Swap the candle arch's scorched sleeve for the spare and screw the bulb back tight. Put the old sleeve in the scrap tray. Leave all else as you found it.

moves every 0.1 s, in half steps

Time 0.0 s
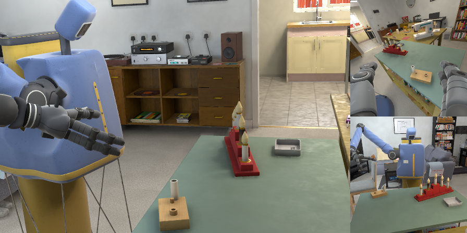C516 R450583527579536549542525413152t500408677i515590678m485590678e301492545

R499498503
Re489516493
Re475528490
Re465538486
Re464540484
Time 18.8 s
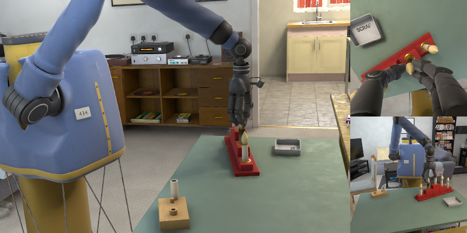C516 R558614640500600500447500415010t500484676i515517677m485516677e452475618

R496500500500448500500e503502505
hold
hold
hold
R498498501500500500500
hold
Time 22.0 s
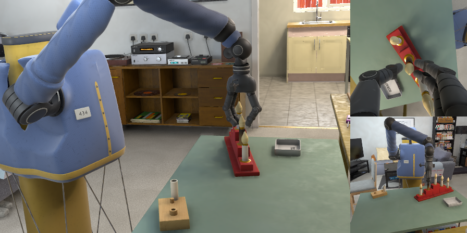C516 R557614639501600500426500567026t500475676i515523678m485524678e460490590

R497500502498608501500
R498498501498606501500
R499498503500606500500e520540468
R497498502500606500500
R497498502500604500500
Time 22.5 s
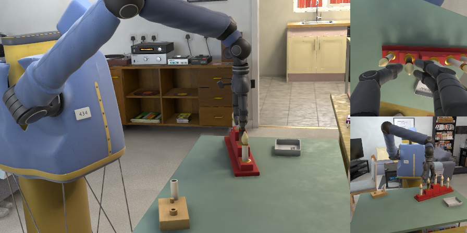C516 R557614639500600500514500599026t500475676i515523678m485524678e464500582

R498498504500604500500e518538477
R498500504500604500500
R497498507501606502500e519536481
R498498504501604502500
R498498504500602500500
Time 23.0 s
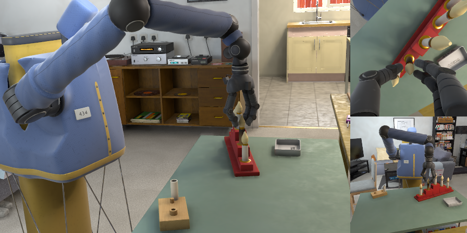C516 R556614639500600500589500546026t500475676i515523678m485524678e468509575

R500500504498602501500e516534488
R500498504500600500500
R500498504500588500500
R498498504500552500500
R499498503498518501500
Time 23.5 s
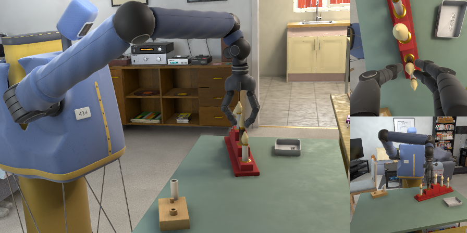C516 R556614639500600500596500471026t500475676i515523678m485524678e471516571

hold
hold
R499498503500496500500t500505501i500494500m500495500e496490505
R499500503500492500500t500511501e492480510
R499498503500488500500t500510500i500494500m500495500e491478512
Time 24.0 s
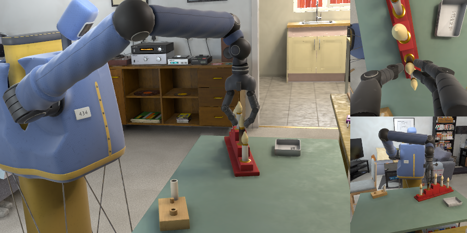C516 R556614639500600500596500473019t500479677i515520678m485521678e470513573

R499498503500484500500i500494500m500495500
R500498500500474500500t500500499i500499500m500495500
R500498500500460500500t500505498i500498499m500498499
R500498500500434500500t500509497i500496498m500497498
R500498500500410500500t500512495i500493497m500495497
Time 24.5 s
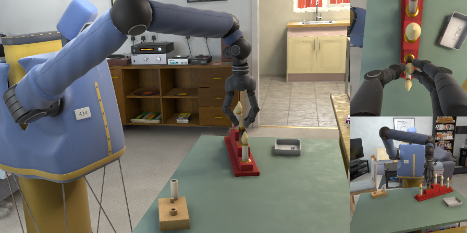C516 R556614639500600500600500505013t500482677i515517678m485518678e469510575

R500498500500398500500t500512496
R500498500500396500500t500511496e488470519
R503496501500396500500
R504496502499396498500e486466527
R502498503500398500500
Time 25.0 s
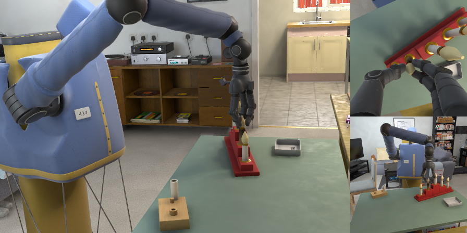C516 R557614639500600500555500583012t500483677i515517678m485517677e465502580

R502496503500396500500e487466529
R502498503500394500500
R503498505502392499500e486466535
R501498506500392500500
R501498506500392500500
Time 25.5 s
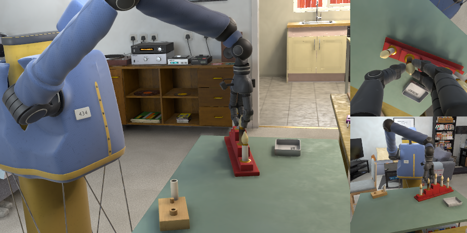C516 R557614638500600500463500593012t500483677i515517678m485517677e461492589

R500498507500390500500e488468541
R500498507502390499500
R498498508502390499500
R498498508500392500500e486472549
R497498507500390500500
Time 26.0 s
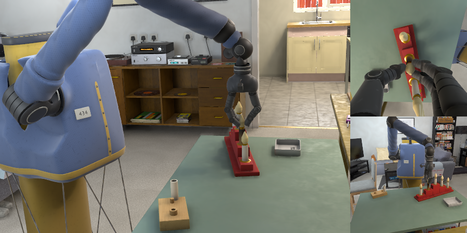C516 R558614639500600500402500520011t500483677i515517678m485517677e457483601

R495498508500390500500
R497498507500392500500e488478550
R496498505500392500500
R494498506500396500500
R493498504502404499500
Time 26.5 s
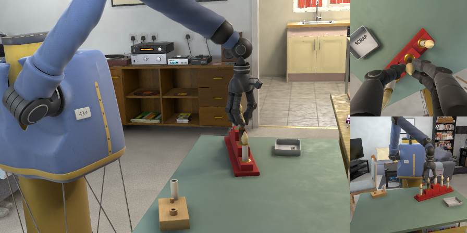C516 R558614640500600499429499430011t500483677i515517678m485517677e453477615

R495498503502418499500
R497498502500452500500
hold
hold
R496498500500500500500
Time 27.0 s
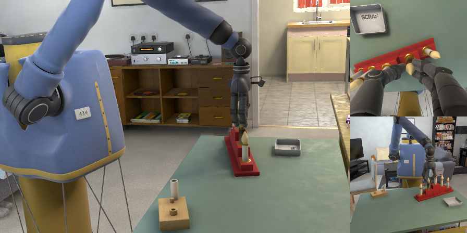C516 R558614640500600500461500408011t500483677i515517678m485517677e452475620

R496498500500496500500t500504498i500497499m500498499e505506485
R496498500500496500500t500499500i500501500m500501500e507508481
R497498499500500500500t500498500i500502500m500502500e507508484
R498496501500508500500t500498500i500503500m500503500
R498498501500526500500t500497500i500504500m500504500
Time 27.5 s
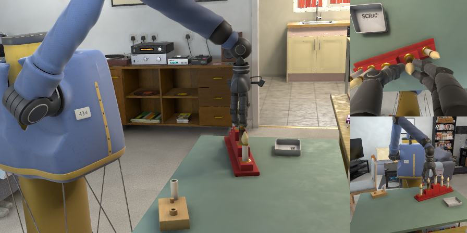C516 R557614640500600500461500408016t500480677i515519678m485519677e452476617

R498498501500544500500t500493499i500506500m500505500
R500498500500572500500i500504500m500503500
R501498502500596500500t500496500
R500498500500610500500t500499500m500501501e520528450
R500498500500612500500
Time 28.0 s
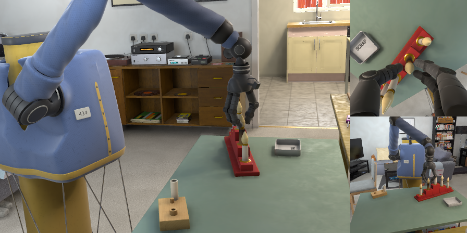C516 R558614640500600500411500454027t500474677i515524678m485523678e455480606

R500496500500610500500t500501500
R498498501498610501500
R500498500498610501500e522536460
R499500503500610500500
R498498501500612500500e521538461
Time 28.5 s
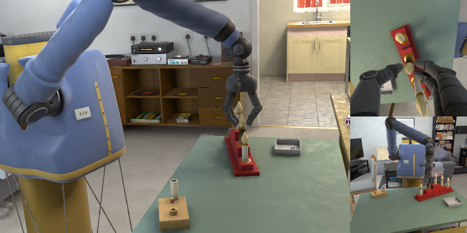C516 R558614639500600500414500550027t500475677i515524678m485524678e459488593

R497498499500612500500
R498498501498610501500
R498498501498610501500e522540467
R498500504500608500500
R497498502500606500500e520538471
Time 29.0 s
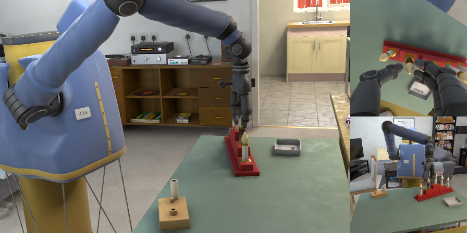C516 R557613639501600500496500600027t500475677i515524678m485524678e464498583

R497500502501606502500
R497498502501606502500e517536478
R498500504500606500500
R498498504498604501500
R498498504498604501500e518536484
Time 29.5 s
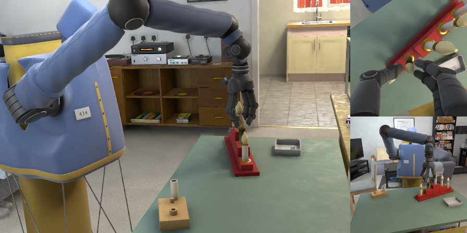C516 R557614639500600500579500561027t500475677i515524678m485524678e467507576

R498498504500602500500
R499498506500602500500e515532486
R499500503500600500500
R500498504500584500500
R498498504500548500500
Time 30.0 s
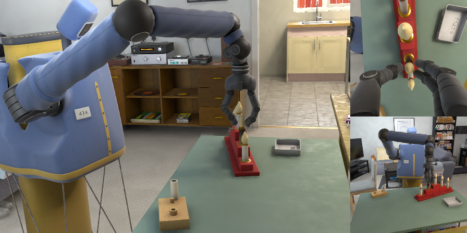C516 R557614639500600500597500477027t500475677i515524678m485524678e471515572

hold
hold
hold
R499498503500496500500t500507500i500493500m500494500e499490510
R499498503500492500500t500510500i500489500e494480513
